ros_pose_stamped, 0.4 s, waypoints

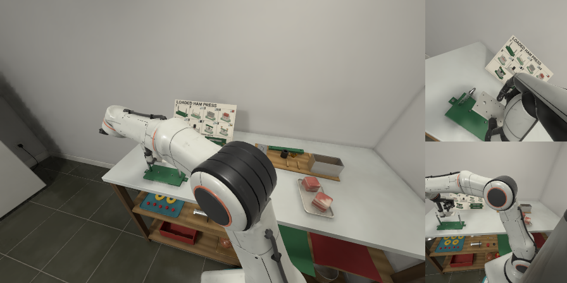R 576 385 147, -2 -6 -100, 96 -28 -1, 31, tips 23 31 159, 23 102 159, 9 63 89, -14 61 80, -31 59 73. Base. Camera 28 154 625, 81 -4 -59, -5 -100 0
pose: {position: {x: 0.5761, y: 0.3850, z: 0.1468}, orientation: {x: 0.799, y: 0.601, z: -0.028, w: 0.017}}
gripper: {position: 0.0307}
thumb: {thumb_x: 0.0227, thumb_y: 0.0307, thumb_z: 0.1592}
index: {index_x: 0.0227, index_y: 0.1019, index_z: 0.1594}
middle: {middle_x: 0.0087, middle_y: 0.0635, middle_z: 0.0894}
ring: {ring_x: -0.0141, ring_y: 0.0609, ring_z: 0.0798}
little: {little_x: -0.0313, little_y: 0.0594, little_z: 0.0727}
base: {forward: 0.0000, left: 0.0000, turn_left: 0.000}

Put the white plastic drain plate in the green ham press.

pose: {position: {x: 0.5844, y: 0.3843, z: 0.0873}, orientation: {x: 0.798, y: 0.601, z: -0.030, w: 0.025}}
gripper: {position: 0.0146}
thumb: {thumb_x: 0.0228, thumb_y: 0.0384, thumb_z: 0.1574}
index: {index_x: 0.0236, index_y: 0.0951, index_z: 0.1576}
middle: {middle_x: 0.0087, middle_y: 0.0635, middle_z: 0.0893}
ring: {ring_x: -0.0144, ring_y: 0.0606, ring_z: 0.0799}
little: {little_x: -0.0308, little_y: 0.0593, little_z: 0.0731}
base: {forward: 0.0002, left: 0.0001, turn_left: 0.000}
